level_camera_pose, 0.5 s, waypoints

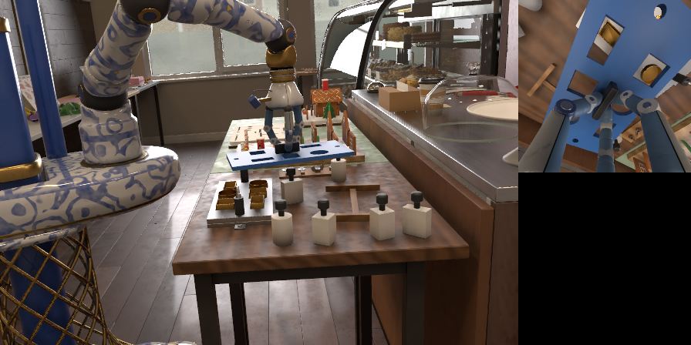R 48 256 1126, 1 100 -1, -15 1 99, 14, tips 0 -11 148, 14 10 148, -13 11 148. Base. Camera 411, -2 27 96, 100 7 0
R512564532501600499485501599014t500500500i500500500m500500500 B500500500

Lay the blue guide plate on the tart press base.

R499564534500600499430501572001t500522487i493485494m507485494
